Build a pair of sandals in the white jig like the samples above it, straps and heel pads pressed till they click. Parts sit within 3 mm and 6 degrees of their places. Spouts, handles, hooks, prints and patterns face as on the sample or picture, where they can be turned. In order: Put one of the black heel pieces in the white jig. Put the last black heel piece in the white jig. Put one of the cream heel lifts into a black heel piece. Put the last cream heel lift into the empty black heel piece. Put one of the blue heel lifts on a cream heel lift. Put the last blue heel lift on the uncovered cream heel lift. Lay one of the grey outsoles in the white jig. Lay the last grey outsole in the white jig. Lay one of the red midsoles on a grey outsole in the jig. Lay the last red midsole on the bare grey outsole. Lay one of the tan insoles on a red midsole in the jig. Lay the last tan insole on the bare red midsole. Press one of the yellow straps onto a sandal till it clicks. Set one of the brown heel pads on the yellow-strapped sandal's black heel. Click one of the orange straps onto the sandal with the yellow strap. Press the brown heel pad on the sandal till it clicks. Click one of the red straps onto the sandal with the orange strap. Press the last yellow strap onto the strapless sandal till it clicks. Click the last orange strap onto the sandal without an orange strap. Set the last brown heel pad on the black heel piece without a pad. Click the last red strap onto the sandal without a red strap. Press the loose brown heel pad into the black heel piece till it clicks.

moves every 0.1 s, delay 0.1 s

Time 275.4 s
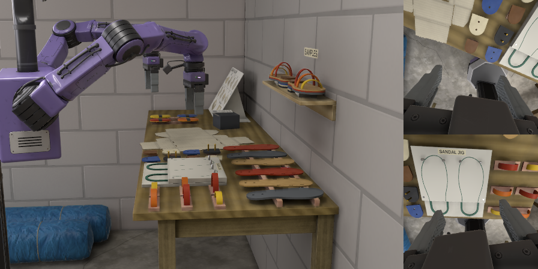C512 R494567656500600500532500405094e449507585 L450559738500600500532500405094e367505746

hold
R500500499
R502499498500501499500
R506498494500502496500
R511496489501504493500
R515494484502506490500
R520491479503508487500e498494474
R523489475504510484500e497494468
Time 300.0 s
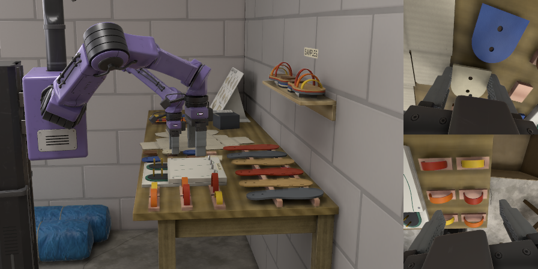C512 R498586598500600500525500403094e448508534 L471623742500600500521500402061e403522760

L496481471500501500500e499488495
L493482455500502500500e505485490
L491484443500504500500e511481484
L490486437500504500500e516480480
L490487436500504500500e518480478
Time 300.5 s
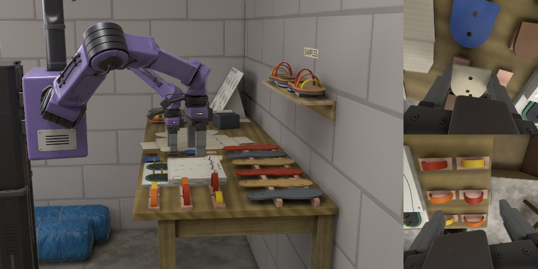C512 R498586599500600500525500403094e448508534 L470617731500600500519500402061e404517757

L490488435499504500500e520481476
L490489435499505500500e522482473
L490489435499505500500e523483470
L490490434499505500500e524484467
L490492436e524486466
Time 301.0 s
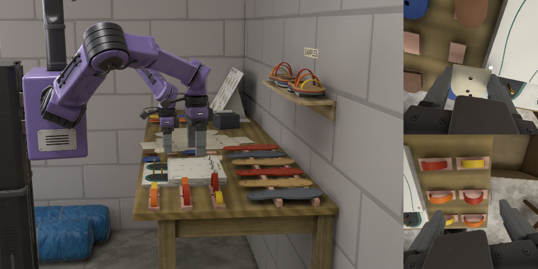C512 R498586598500600500525500403094e448508534 L467613705500600500513500401061e412510747

L491499447500503501500e523492470
L493506462e520497476
L496508478
L499506490499500500500
hold
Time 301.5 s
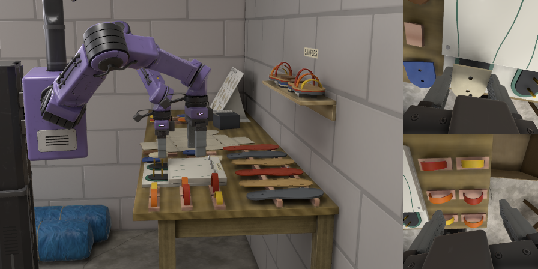C512 R498586598500600500525500403094e448508534 L464612686499600501509501400061e421506736

hold
hold
L500502500
L500505500
L499511500
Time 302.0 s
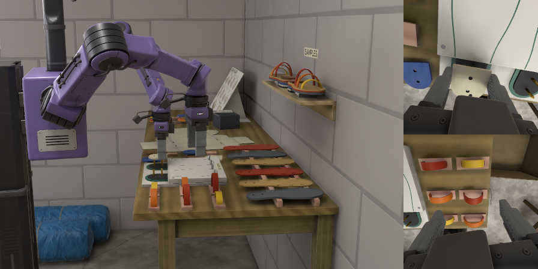C512 R498586598500600500525500403094e448508534 L464613685500600500509500400061e422507736

L499516500
L499520500
L499521500
L499515500
hold
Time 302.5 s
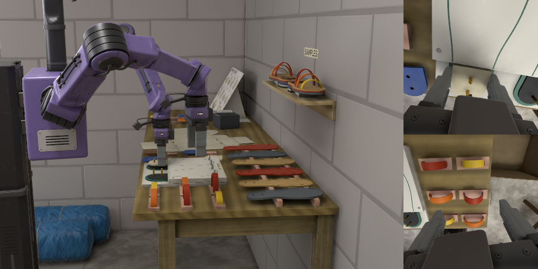C512 R498586598500600500525500403094e448508534 L464620685499600500509500400061e425508734

L500503500
L500501500
hold
hold
L500500500500500500510
L500500500500500500507
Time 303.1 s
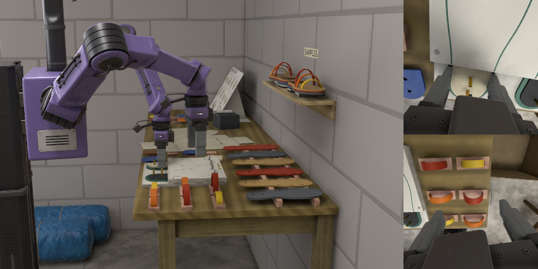C512 R498586598500600500525500403094e448508534 L464621685500600500510500400062e426509734

hold
hold
L501495501
L504486502e493497507
L514481509500501500497e491499512
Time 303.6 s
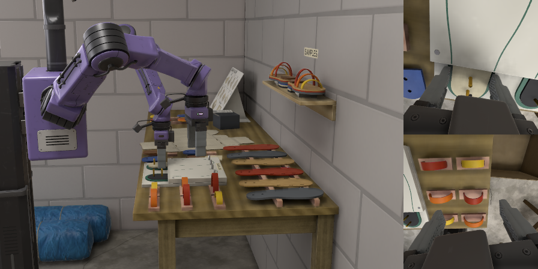C512 R498586598500600500525500403094e448508534 L464621685500600500509500400068e426509734

L530482518500502500500e494506515
L545487528500504500500e500514514
L555493533500504500500e506520512
L559498536500505500500e511523508
L560500536500505500500e514525505
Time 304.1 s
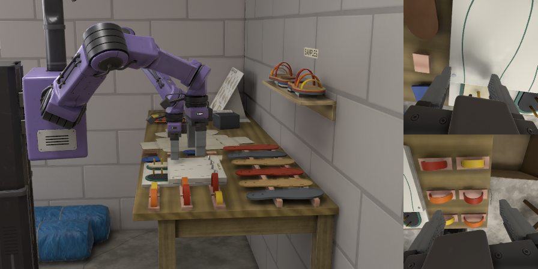C512 R498586598500600500525500403094e448508534 L478615694500600500506500400065e424512738

L560501536500505499500e517526501
L560501536500505499500e518526497
L560501537500505499500e520529494
L561501537500505499500e523531489
L555503533500504499500e522531487
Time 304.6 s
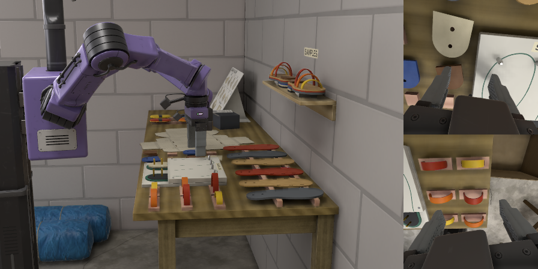C512 R498586598500600500525500403094e448508534 L501615708500600500499500400065e431522739

L544507526e520528486
L530508518e514521489
L516506510501501499500e509513493
hold
hold
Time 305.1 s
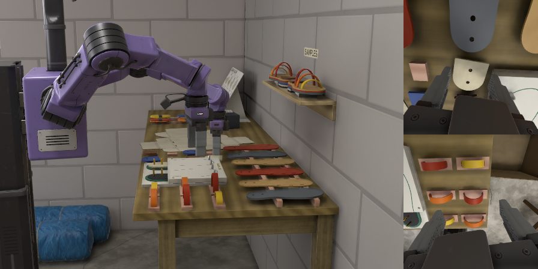C512 R498586598500600500525500403094e448508534 L515618717500600500496500400065e438532735

L501500500
hold
hold
L500507500
L500514500
L500517500
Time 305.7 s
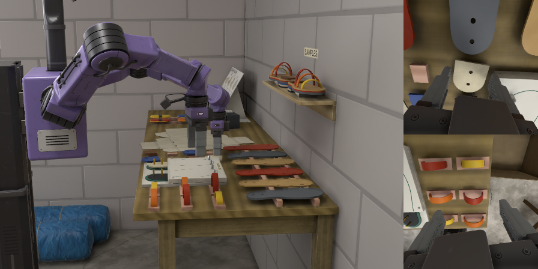C512 R498586598500600500525500403094e448508534 L515618717500600500496500400065e438533734

L500514499
L500509499
L500505499
hold
hold
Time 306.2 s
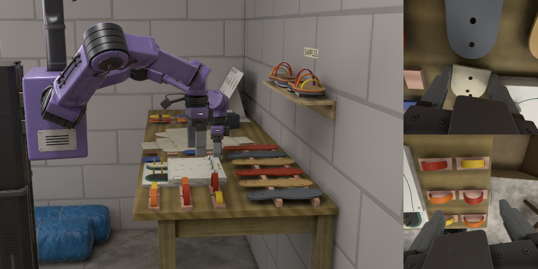C512 R498586598500600500525500403094e448508534 L515623717500600500496500400065e439535734

hold
L500500500500500500483
hold
hold
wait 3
L500489500
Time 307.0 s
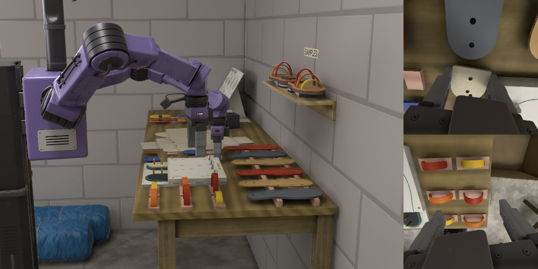C512 R498586598500600500525500403094e448508534 L515623717500600500496500400061e439535734

L498477498
L491465489500499500500
L481461476e487470505
L470469462500497501500e486469504
L462481452500497501500
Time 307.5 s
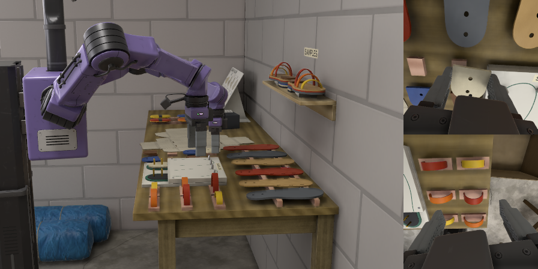C512 R498586598500600500525500403094e448508534 L512613713501600500496500400061e437529734

L458492446500496501500
L456498443499496501500
L455501442499496501500
L454501442499496500500e497478484
L454501442500496500500e498479480
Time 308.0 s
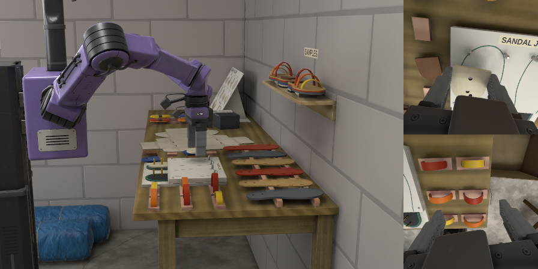C512 R498586598500600500525500403094e448508534 L497610692500600500502500400061e433518732

L454501442500496500500e500481476
L454501442500496501500e501481472
L454501442499496501500e501482468
L454502442499496501500e501483465
L456503444e501485463
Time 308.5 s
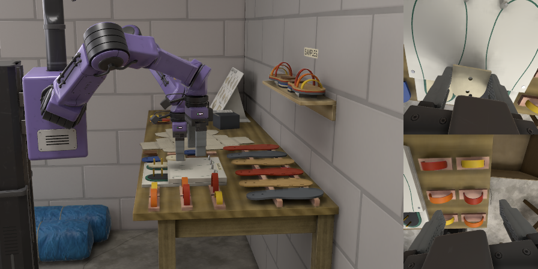C512 R498586598500600500525500403094e448508534 L480611669500600500507500400061e433510723

L462505452500498500500e503490466
L471508464
L482507478
hold
hold
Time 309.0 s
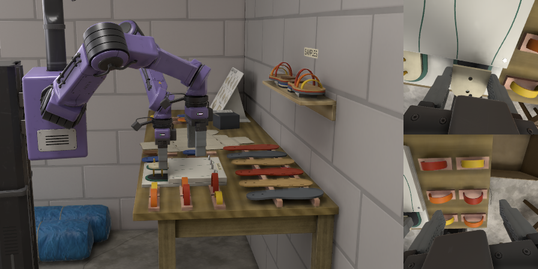C512 R498586598500600500525500403094e448508534 L468613653500600500509500400061e434506710

hold
hold
hold
L500502500
L500505500
L500511500
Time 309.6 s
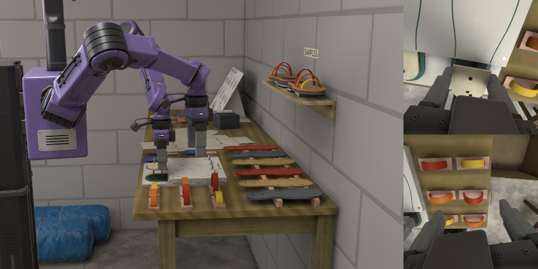C512 R498586598500600500525500403094e448508534 L467613652500600500509500400061e435506710

L499516500
L499520500
L499521500
L500515500
hold
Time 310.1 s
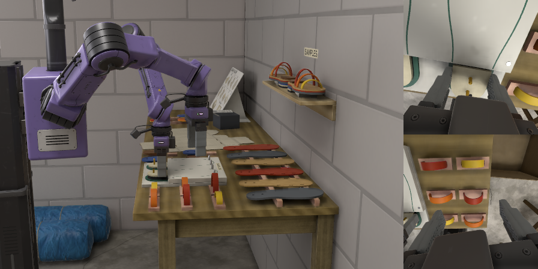C512 R498586598500600500525500403094e448508534 L467620652500600500509500400061e437508707

hold
hold
hold
L500500500500500500510
L500500500500500500507
hold
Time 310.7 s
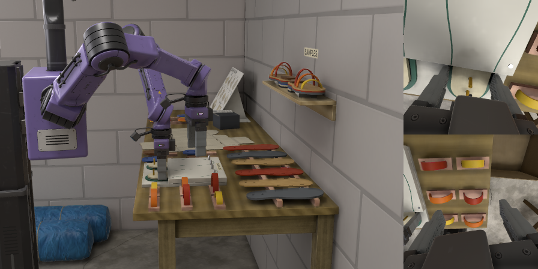C512 R498586598500600500525500403094e448508534 L467621652500600500509500400071e438509706

hold
L500499500
L500490500
L499480502
L497470514500499500500e485485523
L494466529500497500500
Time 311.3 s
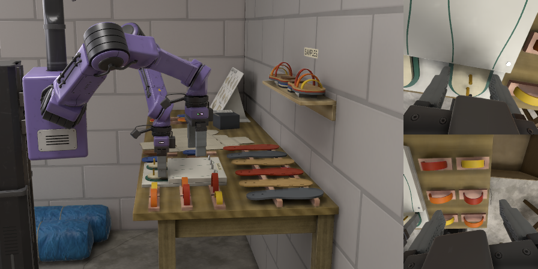C512 R498586598500600500525500403094e448508534 L467618653500600500509500400068e437508707

L491474545500496501500
L489485556500495501500
L487495563500495501500e471493548
L487501565500495500500e469497549
L486503566500495500500e468500549
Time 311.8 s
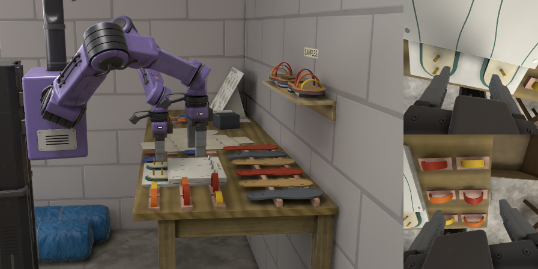C512 R498586598500600500525500403094e448508534 L463610671500600500515500401068e427502722

L486503566500495500500e465502547
L486503567501495500500e463504546
L486504567501495501500
L486506567501495501500
L487509563
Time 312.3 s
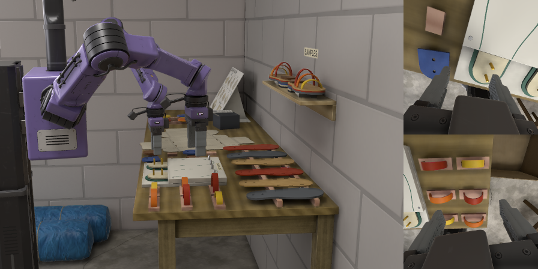C512 R498586598500600500525500403094e448508534 L458611696500600499522499402068e413503741

L489516550501497500500e473514528
L492520534e488514518
L495518518e498510510
Le502505503
hold
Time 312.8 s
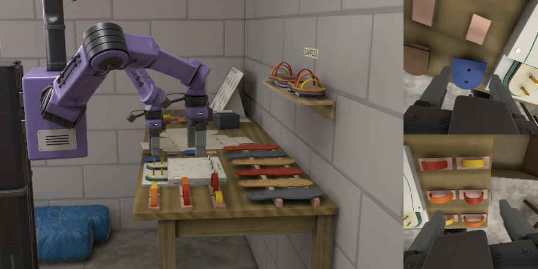C512 R498586599500600500525500403094e448508534 L454617712500600500525500403068e403507751

L500501501500500500500
hold
hold
L501507501
L501514501
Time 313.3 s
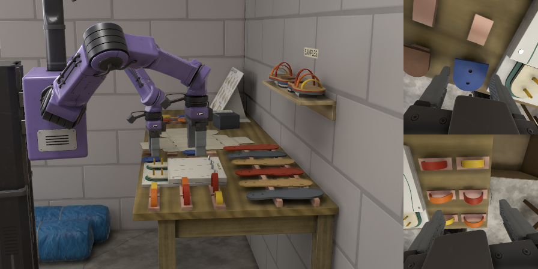C512 R498586598500600500525500403094e448508534 L454618713500600500525500403068e403508751

L500517501
L500515500
L500510500
hold
hold
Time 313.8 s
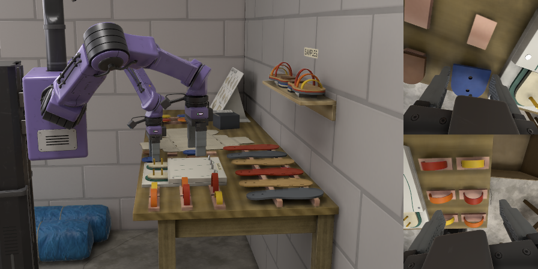C512 R498586598500600500525500403094e448508534 L454623713500600500525500403068e407510751

hold
hold
L500500500500500500480
hold
hold
hold
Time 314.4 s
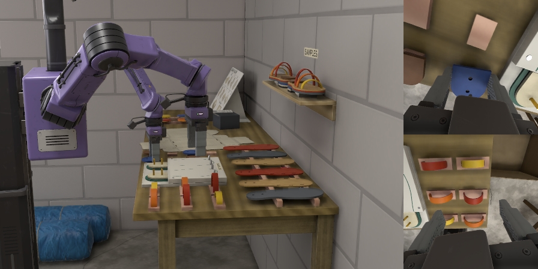C512 R498586598500600500525500403094e448508534 L454623713500600500525500403061e407510751

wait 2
L499491500
L500481498500501500500
L503470489500503500500
L508466477500506500500e497487491
L513472463500508500500e513488482
L517482452500509500500e527491475
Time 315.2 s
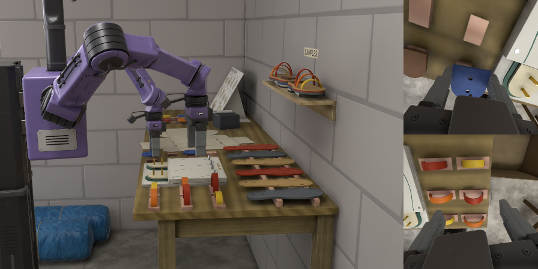C512 R498586599500600500525500403094e448508534 L455616710500600500522500403061e404507750

L519491445500509500500e537494468
L519498443499509500500e539498465
L516502450499507500500e535501469
L511506462
L507506476
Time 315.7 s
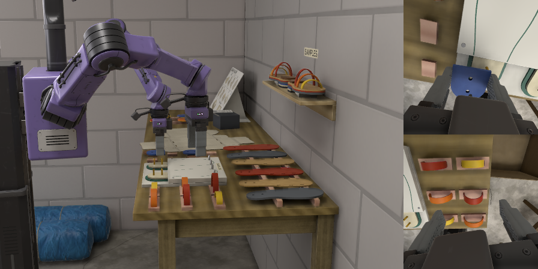C512 R498586598500600500525500403094e448508534 L462612691500600501511501401061e417504738

hold
hold
hold
hold
L500502500
L500504500
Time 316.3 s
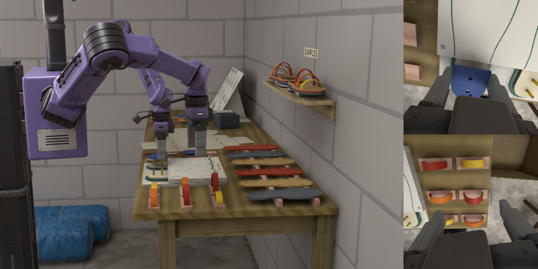C512 R498586598500600500525500403094e448508534 L464613685500600500509500400061e422505734

L500509501
L499513501
L499517501
L499517500
L500512500
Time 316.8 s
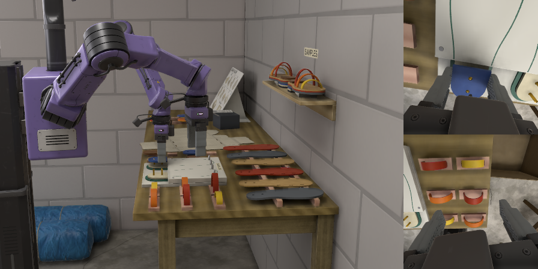C512 R498586598500600500525500403094e448508534 L464617685500600500509500400061e424506733

L500507500
hold
hold
hold
L500500500500500500510
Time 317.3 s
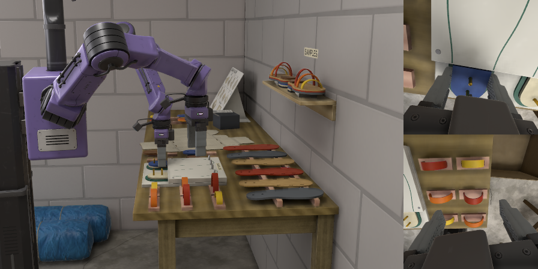C512 R498586598500600500525500403094e448508534 L464620685500600500509500400061e425507732

L500500500500500500507
hold
hold
L500498500
L500488500e493497505
L502478503500500500504e487494509
